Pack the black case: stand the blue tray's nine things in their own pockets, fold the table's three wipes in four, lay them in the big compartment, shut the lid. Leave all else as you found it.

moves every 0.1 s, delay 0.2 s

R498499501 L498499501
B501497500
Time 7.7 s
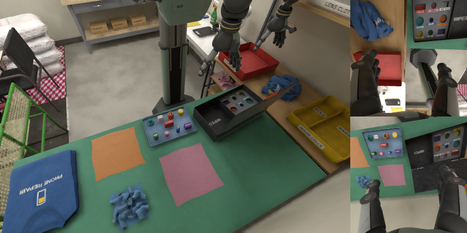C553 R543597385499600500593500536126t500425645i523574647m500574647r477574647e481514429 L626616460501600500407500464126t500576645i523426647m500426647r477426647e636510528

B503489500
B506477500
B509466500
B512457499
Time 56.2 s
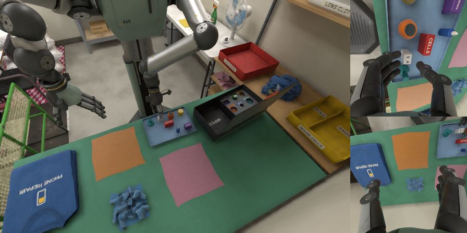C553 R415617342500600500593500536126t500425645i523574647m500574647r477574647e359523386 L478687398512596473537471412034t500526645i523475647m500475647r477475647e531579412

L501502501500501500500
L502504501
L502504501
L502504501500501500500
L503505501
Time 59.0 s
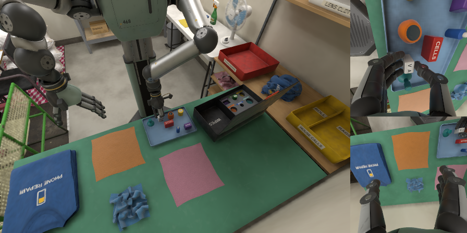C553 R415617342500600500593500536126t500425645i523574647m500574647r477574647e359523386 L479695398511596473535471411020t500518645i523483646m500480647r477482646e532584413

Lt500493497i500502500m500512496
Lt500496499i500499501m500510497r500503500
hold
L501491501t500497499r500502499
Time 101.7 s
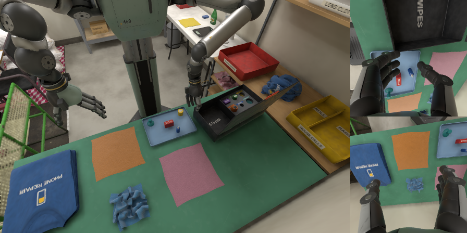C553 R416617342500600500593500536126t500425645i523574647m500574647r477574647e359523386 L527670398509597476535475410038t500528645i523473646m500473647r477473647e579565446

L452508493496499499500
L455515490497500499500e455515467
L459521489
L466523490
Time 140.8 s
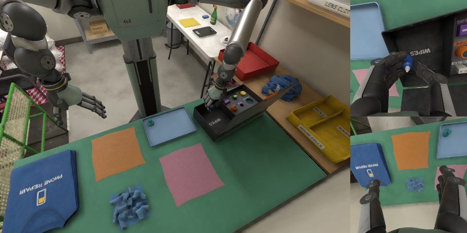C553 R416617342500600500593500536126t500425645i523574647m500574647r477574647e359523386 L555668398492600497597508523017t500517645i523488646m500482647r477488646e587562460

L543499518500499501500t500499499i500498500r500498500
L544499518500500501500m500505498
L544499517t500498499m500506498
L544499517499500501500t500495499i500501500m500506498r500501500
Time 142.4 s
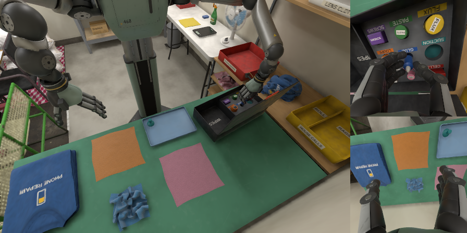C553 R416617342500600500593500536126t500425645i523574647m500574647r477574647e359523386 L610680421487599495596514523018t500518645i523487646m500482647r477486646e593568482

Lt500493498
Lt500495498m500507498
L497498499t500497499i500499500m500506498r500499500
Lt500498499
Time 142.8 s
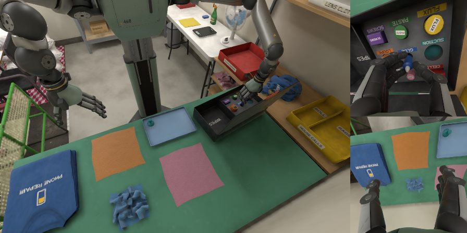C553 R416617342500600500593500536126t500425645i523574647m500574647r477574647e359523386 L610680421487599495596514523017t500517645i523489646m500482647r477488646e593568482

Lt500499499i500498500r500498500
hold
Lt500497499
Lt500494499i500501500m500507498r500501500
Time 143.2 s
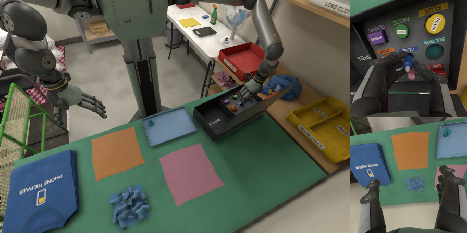C553 R416617342500600500593500536126t500425645i523574647m500574647r477574647e359523386 L609679420487599495596514523018t500518645i523488646m500482647r477487646e593568482

L498499501t500492498i500502500m500508498r500502500
L498500501500500499500
L499501501500500498500t500494498m500507498
L499501501500500497500t500496499m500507498
L498501501500500496500t500498499i500499500m500506498r500499500
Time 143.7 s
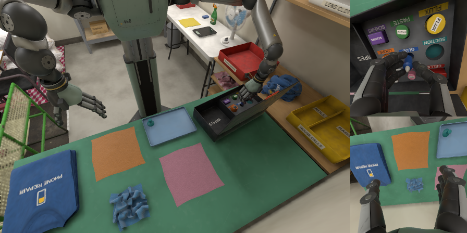C553 R416617342500600500593500536126t500425645i523574647m500574647r477574647e359523386 L609680420487599495596513523017t500517645i523488646m500482647r477488646e593568482

L498501501500500496500t500499499i500498500r500498500
L498501501500500497500
L498502501500500497500
L498501501500500497500t500497499m500506498
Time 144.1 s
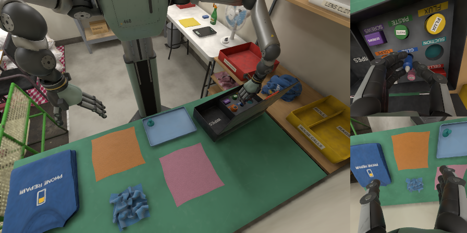C553 R416617342500600500593500536126t500425645i523574647m500574647r477574647e359523386 L609681420492600496597508523018t500517645i523488646m500482647r477488646e594568483

L499500501500500498500t500494499i500501500m500507498r500501500
L499500501500500499500t500493498i500502500m500508498r500502500
hold
Lt500495498m500507498
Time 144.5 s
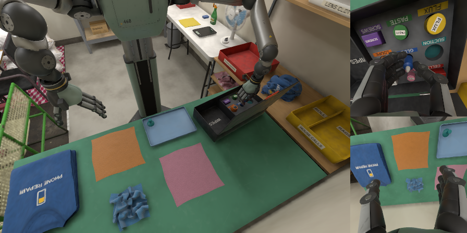C553 R416617342500600500593500536126t500425645i523574647m500574647r477574647e359523386 L609682420496600496597505523018t500518645i523487646m500482647r477486646e594568483

Lt500497499i500499500m500506498r500499500
Lt500498499
hold
hold
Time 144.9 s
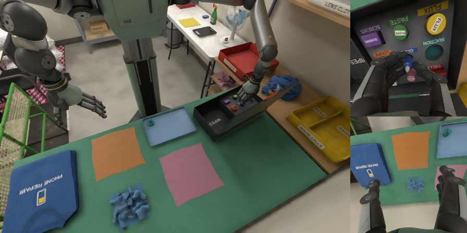C553 R416617342500600500593500536126t500425645i523574647m500574647r477574647e359523386 L608682420496600496597504523017t500517645i523489646m500482647r477488646e594568483

L500499500
L500501500t500496499m500507498
L499502500500500499500
L499502501i500501500r500501500
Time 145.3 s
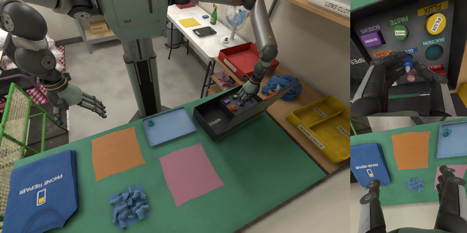C553 R416617342500600500593500536126t500425645i523574647m500574647r477574647e359523386 L609682420496600496597504523018t500518645i523487646m500482647r477487646e593568483

L499502501
L499502501m500506498
L499502501
L499502501i500499500r500499500
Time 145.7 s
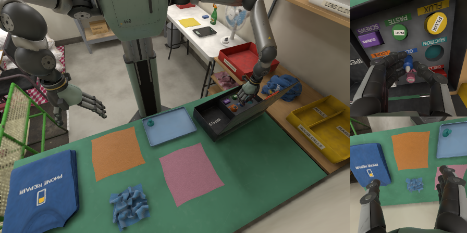C553 R416617342500600500593500536126t500425645i523574647m500574647r477574647e359523386 L609683420497600496597504523018t500518645i523488646m500482647r477488646e593569482

L499502500t500497499m500505498
L499502500
L499502501
L499502501t500496499m500506498
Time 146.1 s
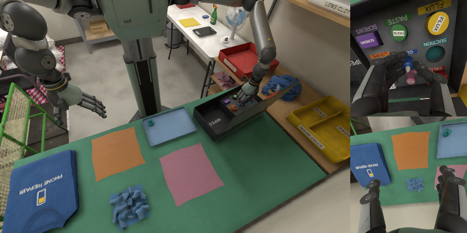C553 R416617342500600500593500536126t500425645i523574647m500574647r477574647e359523386 L609685420497600496597504523018t500518645i523488646m500482647r477487646e593569481

L499501501i500501500m500507498r500501500
hold
hold
Lm500506499
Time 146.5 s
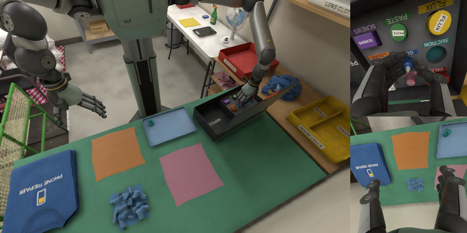C553 R416617342500600500593500536126t500425645i523574647m500574647r477574647e359523386 L609686420497600496597504523018t500518645i523487646m500482647r477487646e593570481

hold
Lt500497499m500504499
Lt500499500m500501499
Lt500501500i500499500m500500499r500499500
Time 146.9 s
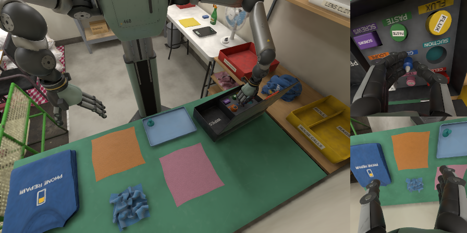C553 R416617342500600500593500536126t500425645i523574647m500574647r477574647e359523386 L609686420497600496597504523018t500518645i523488646m500482648r477488646e593570481

Lm500500499
Lt500502500i500498500m500499500r500498500
Li500498500m500499500r500498500
Lt500504500i500496500m500496500r500496500
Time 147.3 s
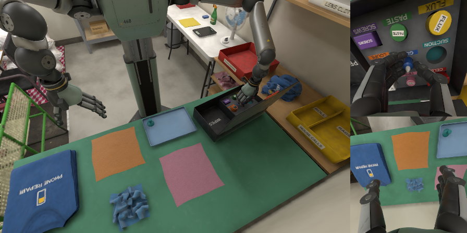C553 R416617342500600500593500536126t500425645i523574647m500574647r477574647e359523386 L609686420497600496597504523021t500519645i523487646m500481647r477487646e593570481

Lt500506499i500491500m500494499r500492500
Lm500496500r500492501
Lt500503500i500493501m500499500
hold
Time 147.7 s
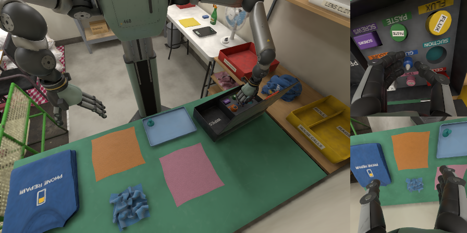C553 R416617342500600500593500536126t500425645i523574647m500574647r477574647e359523386 L609686420497600496597504523030t500523645i523481646m500476647r477480646e593570481

hold
Lr500499500
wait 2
L499488501
L499475501
L495466500
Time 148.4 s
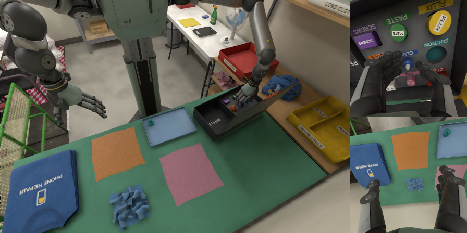C553 R416617342500600500593500536126t500425645i523574647m500574647r477574647e359523386 L609686420497600496597504523030t500525645i523477647m500477647r477477647e593569482

L489464500
L476473497501502500500
Re502500499 L464485496501505500500e499492494
L456494494501506500500
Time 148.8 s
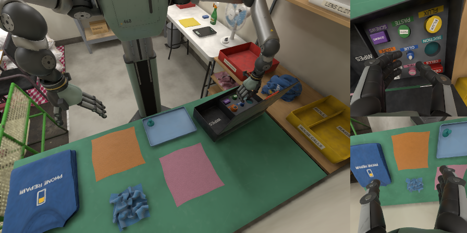C553 R416617342500600500593500536126t500425645i523574647m500574647r477574647e359523386 L606673420497600496597504523030t500525645i523477647m500477647r477477647e594565486

L452498493501506500500
L450500494500506500500
L450500494500506500500
L450500495500506500500
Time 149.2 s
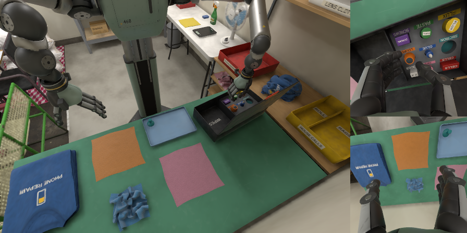C553 R416617342500600500593500536126t500425645i523574647m500574647r477574647e359523386 L589670417497600497599503515030t500525645i523477647m500477647r477477647e594563484

L450499494500507500500e494498473
L450500494501507500500
L451500494501506500500
L451500495500506500500
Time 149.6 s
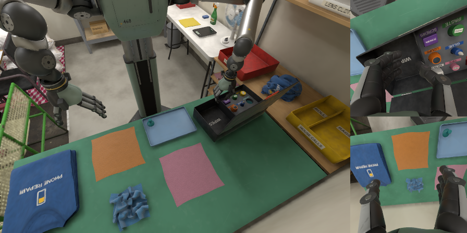C553 R416617342500600500593500536126t500425645i523574647m500574647r477574647e359523386 L567670413498600498600502505030t500525645i523477647m500477647r477477647e592564475

L451499494500506500500
L451499494500506500500e482501462
L451499494500506500500e479500461
L451499494500506500500e476502461
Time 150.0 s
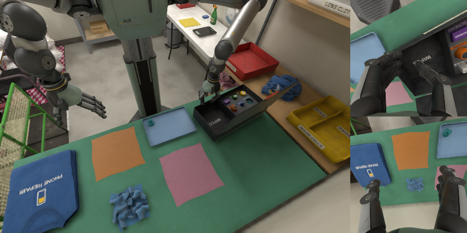C553 R416617342500600500593500536126t500425645i523574647m500574647r477574647e359523385 L546670409498600499600502496030t500525645i523477647m500477647r477477647e588565461

L451500495500506500500
L452500495500506499500
L451500495500506500500
L452499494500506500500
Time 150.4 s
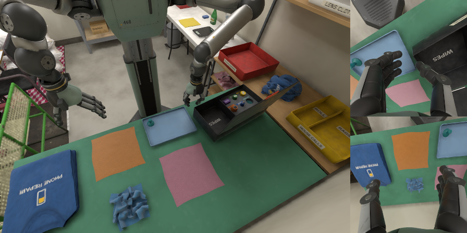C553 R415617342500600500593500536126t500425645i523574647m500574647r477574647e359524386 L524670406499600499599501486030t500525645i523477647m500477647r477477647e578565444

L452500494501506500500
L452500494500506500500e459502469
L451500494500506500500
L452502494500506500500
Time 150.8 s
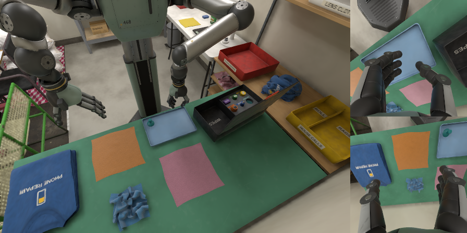C553 R415617342500600500593500536126t500425645i523574647m500574647r477574647e359523386 L503670402499600500597501477030t500525645i523477647m500477647r477477647e563568428

L453505493500505500500
L456510490500503500500
L458515489
L464518490
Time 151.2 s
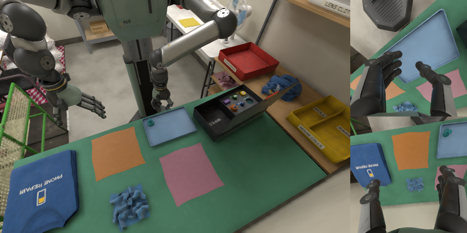C553 R415617342500600500593500536126t500425645i523574647m500574647r477574647e359523386 L481672398500600501595500469030t500525645i523477647m500477647r477477647e545570416

L473519492
L485519496
L496516500
L501508501
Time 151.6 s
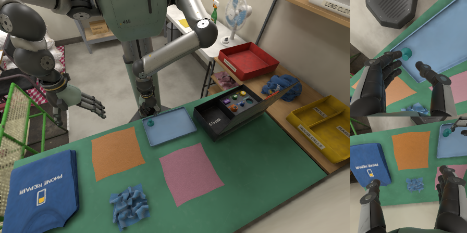C553 R415617342500600500593500536126t500425645i523574647m500574647r477574647e359523386 L465681392500600501595500468030t500525645i523477647m500477647r477477647e526579411

hold
L501499501499500500500
hold
hold
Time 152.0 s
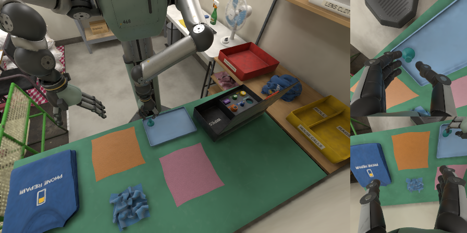C553 R416617342500600500593500536126t500425645i523574647m500574647r477574647e359523386 L464684392500600501595500468030t500525645i523477647m500477647r477477647e526580411

hold
hold
L502500502
hold
